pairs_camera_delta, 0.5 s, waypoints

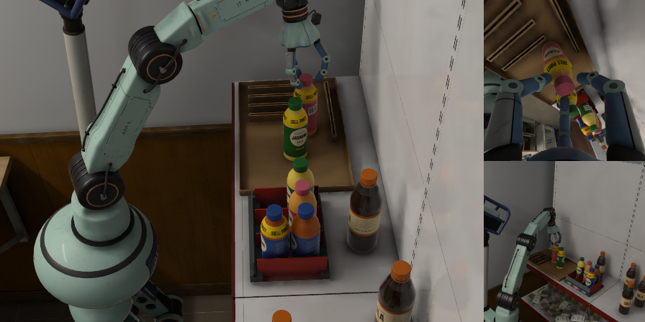R 152 -200 1645, 19 85 49, 44 37 -82, 46, tips 0 -31 146, 27 15 147, -27 16 146. Base. Camera 1199, -6 -71 -70

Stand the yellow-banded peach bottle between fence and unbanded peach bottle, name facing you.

position x=+0 y=+0 z=+0 grip=-15 thumb thumb_x=+0 thumb_y=+9 thumb_z=+0 index index_x=-7 index_y=-5 index_z=+0 middle middle_x=+5 middle_y=-3 middle_z=+0 | base forward=+0 left=+0 turn_left=+0.0
